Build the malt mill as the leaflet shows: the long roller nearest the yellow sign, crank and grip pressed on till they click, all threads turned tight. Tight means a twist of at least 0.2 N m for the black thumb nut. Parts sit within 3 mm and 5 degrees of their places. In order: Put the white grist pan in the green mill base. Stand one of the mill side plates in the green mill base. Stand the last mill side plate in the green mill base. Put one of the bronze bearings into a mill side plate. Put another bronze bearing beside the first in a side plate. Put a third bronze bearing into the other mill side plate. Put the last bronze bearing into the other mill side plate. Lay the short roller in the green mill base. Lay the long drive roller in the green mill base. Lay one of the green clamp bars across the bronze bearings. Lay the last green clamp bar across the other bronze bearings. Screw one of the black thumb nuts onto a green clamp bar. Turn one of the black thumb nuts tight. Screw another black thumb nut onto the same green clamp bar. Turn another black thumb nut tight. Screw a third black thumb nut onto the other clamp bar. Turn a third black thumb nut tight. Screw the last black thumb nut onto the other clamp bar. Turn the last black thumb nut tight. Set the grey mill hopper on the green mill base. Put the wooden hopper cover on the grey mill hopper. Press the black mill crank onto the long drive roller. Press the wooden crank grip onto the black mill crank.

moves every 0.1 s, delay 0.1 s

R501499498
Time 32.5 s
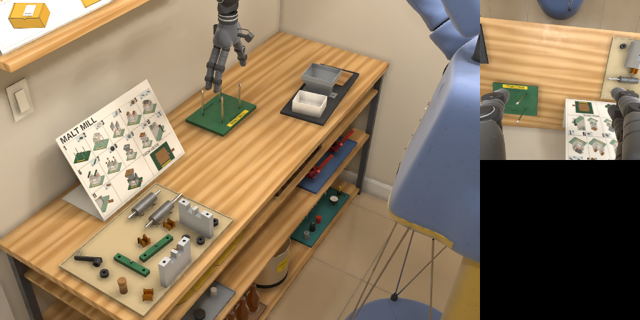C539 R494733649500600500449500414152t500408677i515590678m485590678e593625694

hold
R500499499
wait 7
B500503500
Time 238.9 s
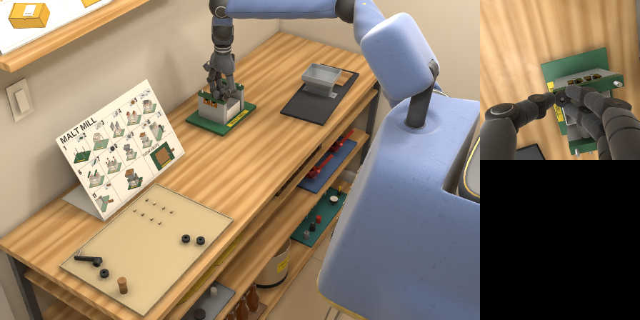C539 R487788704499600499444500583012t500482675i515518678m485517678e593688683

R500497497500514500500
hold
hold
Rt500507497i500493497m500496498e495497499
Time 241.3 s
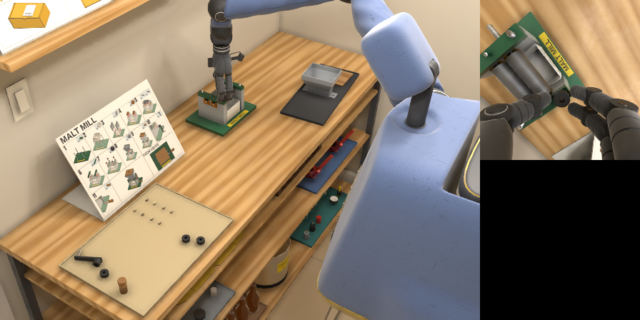C539 R486788705500600499538499407027t500475676i515524678m485524678e588669678

R499498497500450501500e492491495
R500498497500450501500
R500497497501450501500e492488494
R500498497501450500500
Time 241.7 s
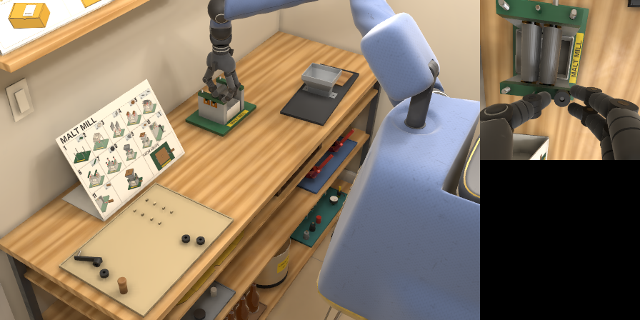C539 R485788704499600499591500459027t500475676i515524678m485524678e586664676

R500498497501450500500
R501499497500449500500e491489493
R501498497500449501500
R501497497501450501500
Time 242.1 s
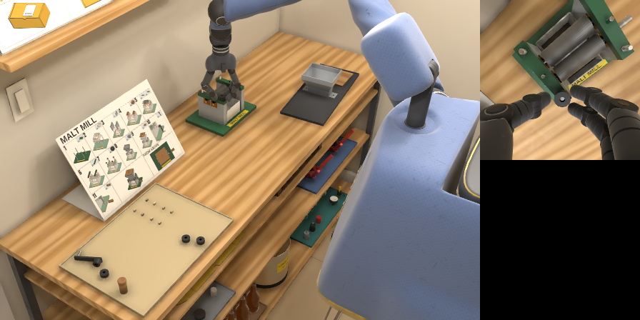C539 R485788704500600499594500534027t500475676i515524678m485524678e583657673

R502498498501452501500e495496497
R501497498500453500500e497503500
R502499498500454500500e498506502
R501499498500464500500
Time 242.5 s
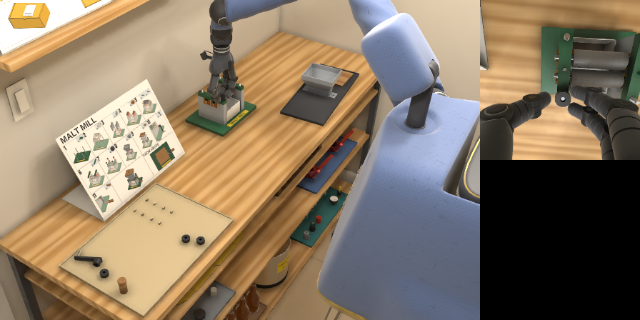C539 R486788703500600499547501588027t500475676i515524678m485524678e582653671

R501498498500483500500e498504501
hold
R501498499500500500500
hold
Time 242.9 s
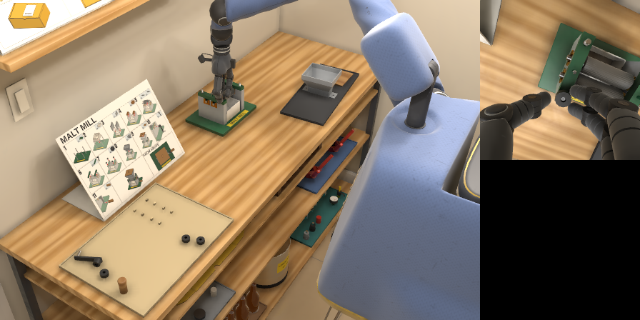C539 R486788703500600499525501597027t500475676i515524678m485524678e583653671

hold
Rt500507500i500492500m500492500
Rt500501500i500499500m500499500e499509503
Rt500509497i500492498m500492498
R501499499t500517493i500486495m500486495
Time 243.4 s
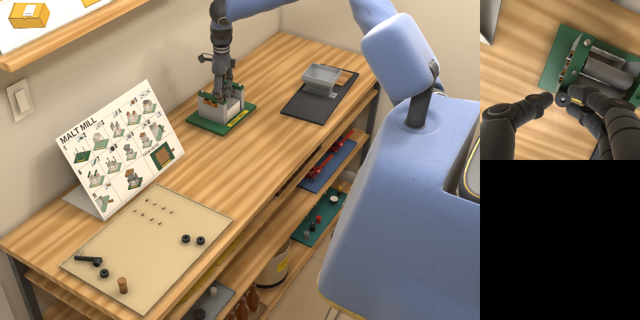C539 R486788703500600499525501597020t500478676i515521678m485521678e583654672

Rt500523489i500481492m500481492
Rt500515494i500487495m500487495
R500497498500511500500t500513495i500488496m500488496e502513506
R499497499500531500500t500514495e508531514
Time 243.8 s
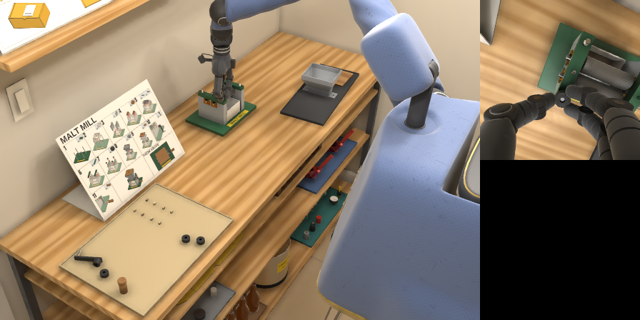C539 R486788703500600499527501596012t500483674i515518677m485517677e583655672

R499498499500544500500t500516493i500485494m500485494
R500498500500549500500t500519491i500483493m500483493
R499498499500550499500t500521490i500482493m500482493
R500498499500549499500t500522490
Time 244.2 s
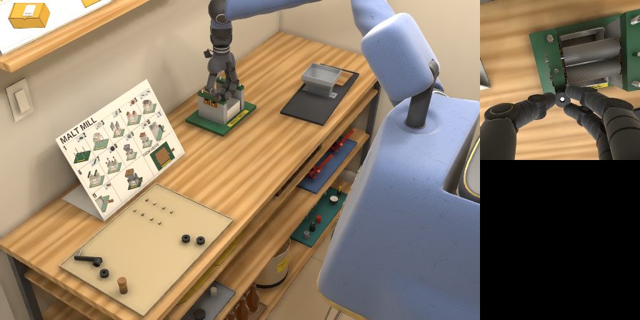C539 R486788704499600499580501560011t500483675i515517677m485517677e587664677

R500497499500548500500i500482493
R501498500500546500500
R501498499499544500500e498509502
R501498499500545500500
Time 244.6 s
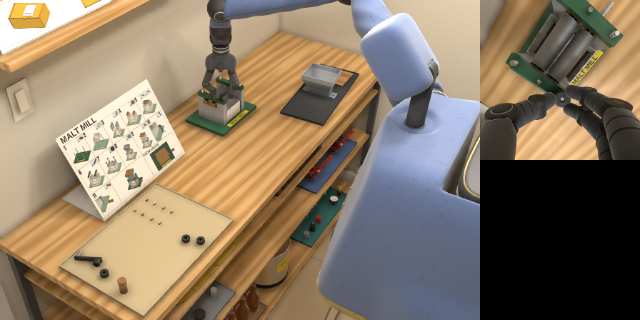C539 R485788704500600499600500493011t500483675i515517677m485516677e588671679

R501498499500547499500e498510502
R502498499499548500500
R502498499499549500500
R502497499500549499500e498512502
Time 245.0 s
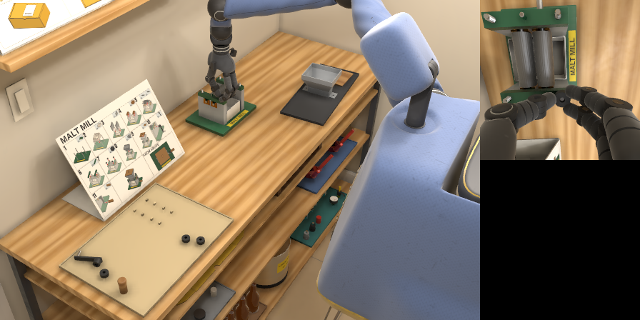C539 R485788705499600499571500430011t500483675i515517677m485516677e589674680

R502498498500549499500
R502498498500549500500
R502497498499549500500e499510502
R502497498499549500500
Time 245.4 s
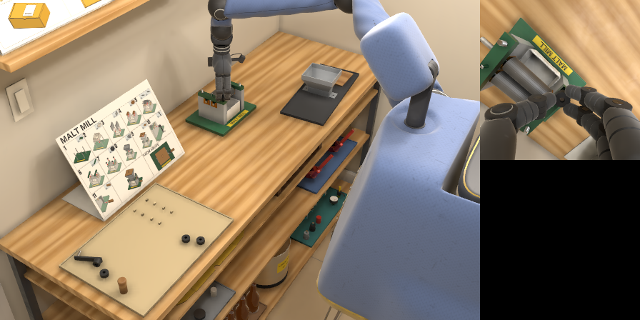C539 R486788705499600500504500400011t500483675i515517677m485516677e591679681

R502498497499549499500
R502497497499549499500
R501497497500549499500e498509501
R501498497500546500500e497504500
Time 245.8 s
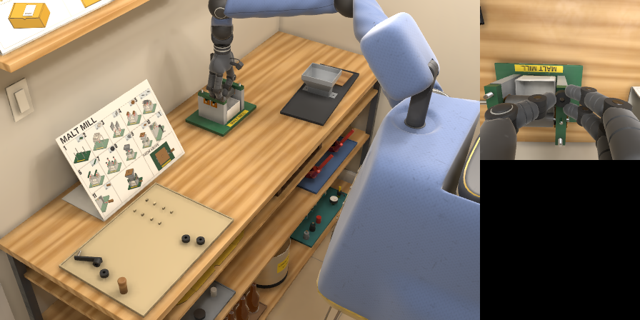C539 R487788705500600499436499423011t500483675i515517677m485516677e592683682

R501497497500537500500e498497499
R501497497500529500500e495489497
R500498497500526500500e495484496
R500497497500525500500e494483495
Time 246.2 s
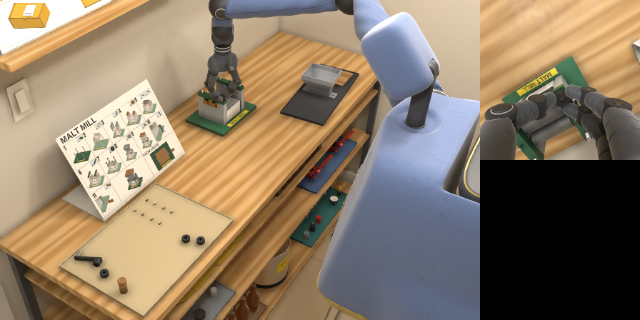C539 R487788705500600499406500467011t500483675i515517677m485516677e592681682

R500497497499525500500e494489496
R500497497499526500500
R500497497500526500500
R500497497500525500500
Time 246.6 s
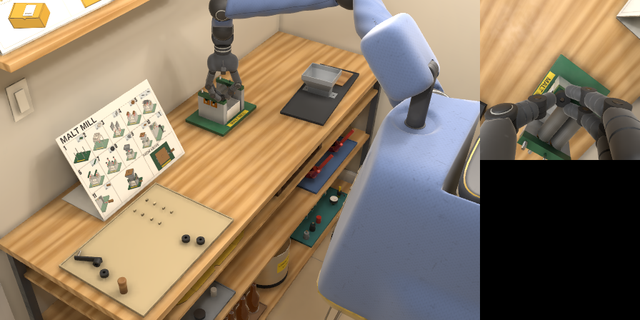C539 R487788704500600499400500506011t500483675i515517677m485516677e591676681

R500497497500525500500e498506501
R500497497500526500500e497498499
R500497497500526500500e495495498
R500497497500526500500
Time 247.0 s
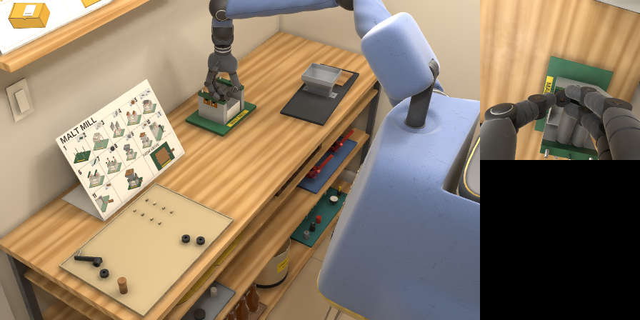C539 R487788704500600499410500543011t500483675i515517677m485517678e591676681

R499497498500526500500e498504500
R499497498500524500500i500483493m500481491
R500497498500517500500
R500497498500512500500
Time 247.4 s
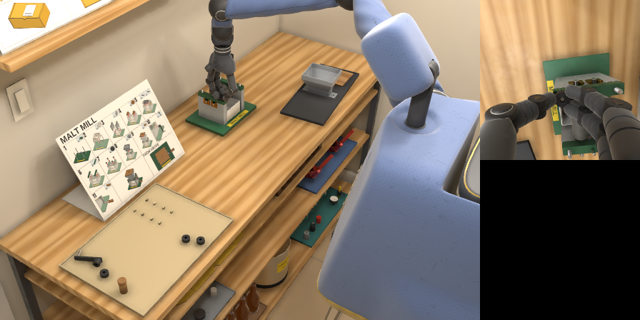C539 R487788704500600499430500571012t500483675i515517677m485517678e591676681

R500498499500499500500
hold
hold
hold
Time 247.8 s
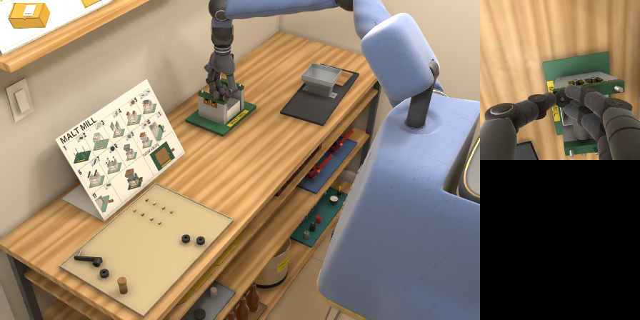C539 R487788704500600499430500572013t500482675i515517677m485517677e591677681

hold
Rt500519491i500486494m500484493
Rt500508497i500494498m500493498
Rt500499500i500501500m500501500
Rt500498500i500502500m500502500
R501498498t500498500i500503500m500503500
Rt500497500i500504500m500503500
Rt500493500i500508500m500507500
Rt500494501i500509500m500507500
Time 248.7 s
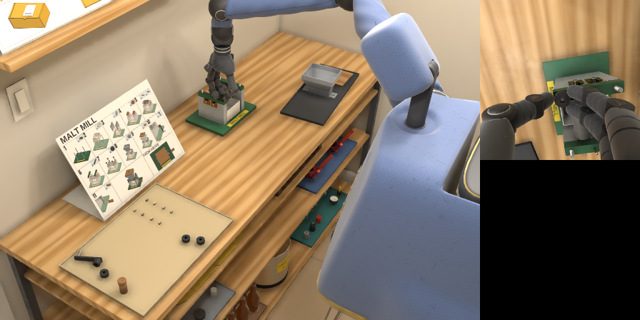C539 R487788704500600499430500572020t500478675i515521677m485521678e591677681

Rt500495501i500506500m500505500
Ri500502501
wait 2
Ri500499500
R500494498
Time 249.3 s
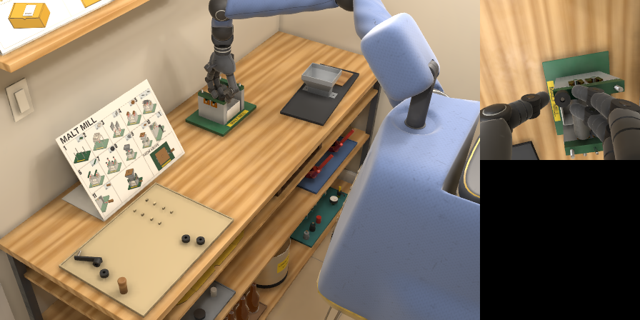C539 R487788704500600499431500572033t500472676i515528678m485527678e591677681

R500488497
R499480489500496500500e497483495
R497477478500491500500e496473492
R494481463501484500500
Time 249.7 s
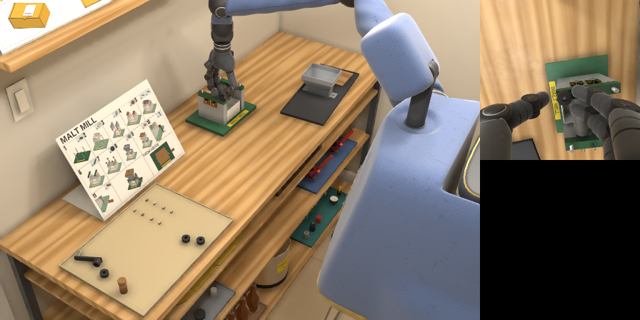C539 R486783701500600499428500569032t500472676i515527678m485527678e591673680

R492493450501478500500
R491502444500476500500e490497497
R491506443499475500500e487497496
R491507442499475500500e484497495
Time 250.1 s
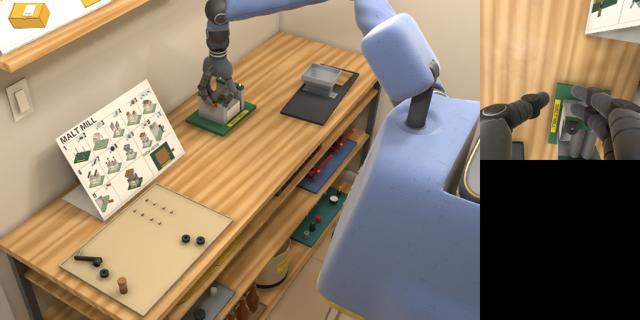C539 R483781680499600500409499542032t500472676i515527678m485527678e590667678

R491508442500475500500
R491508441500475500500
R491510442499475500500e478501494
R491511442499475500500e475499492
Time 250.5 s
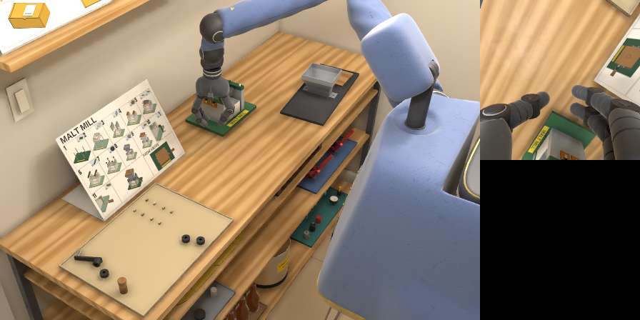C539 R479785655500600501400499506032t500472676i515527678m485527678e582665675

R491511442499475500500
R491510443499475500500e473510493
R491510443500475500500e470509491
R491511442500475500500e467505487
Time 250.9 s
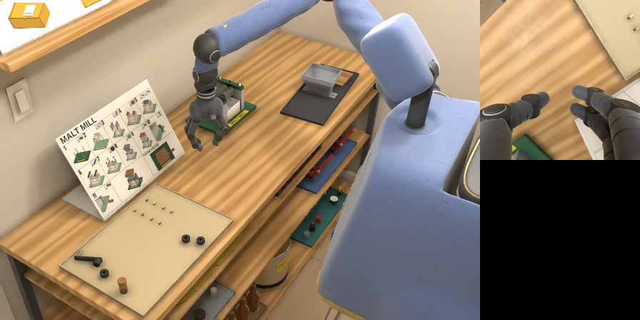C539 R476790630500600500405500468032t500472676i515527678m485527678e571665671

R491511442500475500500e466503485
R491511443499475500500e465504483
R491511443499475500500e464503481
R492511443500475500500e463504479
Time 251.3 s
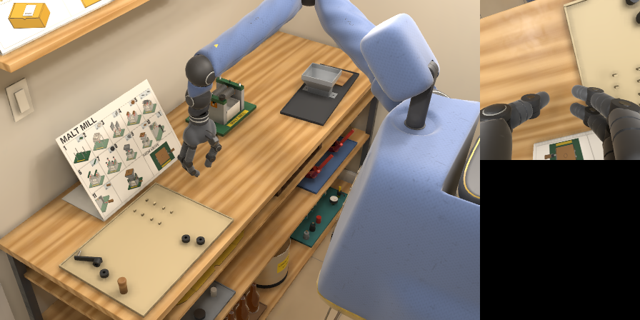C539 R472796605500600500424500435032t500472676i515527678m485527678e555665664

R491511443500476500500e462505477
R491511443499476500500e462504474
R491512442499475500500e462505472
R491511443500475501500e462505469
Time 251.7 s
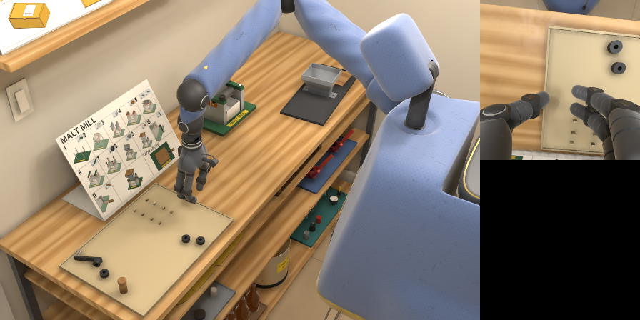C539 R468801581500600500454500411032t500472676i515527678m485527678e537666652

R492511444500476501500e463506468
R493509450499479500500e468507470
R494508459499482500500e475507475
R496506471500487500500
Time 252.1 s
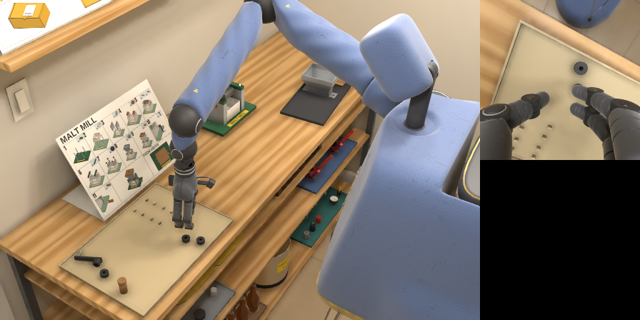C539 R465806558500600500486500401032t500472676i515527678m485527678e521667637

R498503481500492501500
R499501491
R500499497499499500500
hold
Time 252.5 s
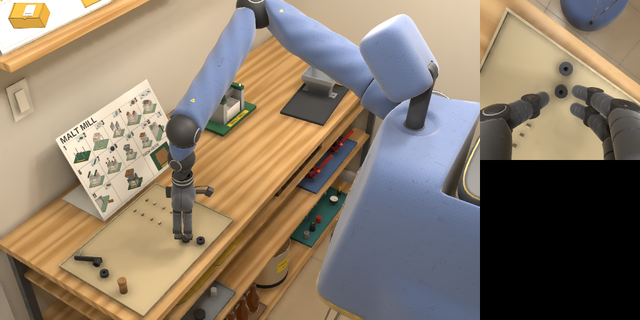C539 R464808552500600500497500400032t500472676i515527678m485527678e515669631

R500499499500500500500
hold
hold
hold
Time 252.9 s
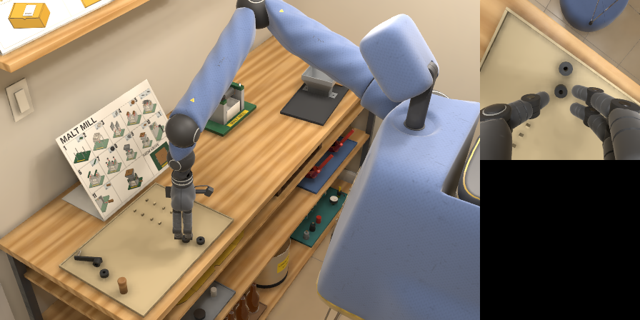C539 R464808552500600500497500400032t500472676i515527678m485527678e516669631

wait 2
R500503500
R500508500
R500514500
R500517499
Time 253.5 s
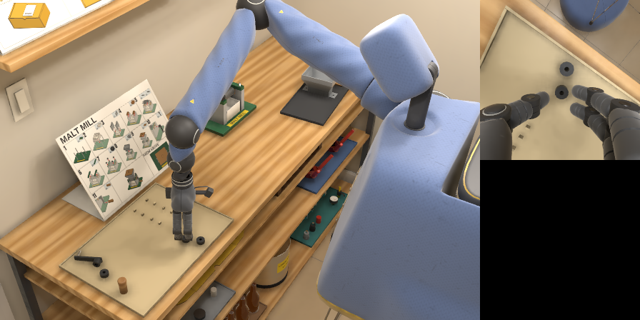C539 R464810552500600500497500400032t500472676i515527678m485527678e515670631

R500515499
R500510498
hold
R501500499
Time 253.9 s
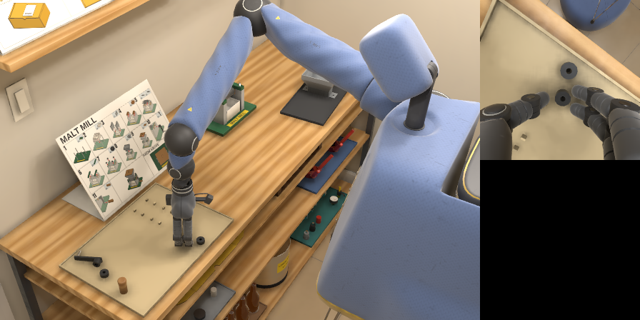C539 R463816552500600500497500400032t500472676i515527678m485527678e514675631

Re500498499
hold
hold
Rt500503501i500495500m500497501
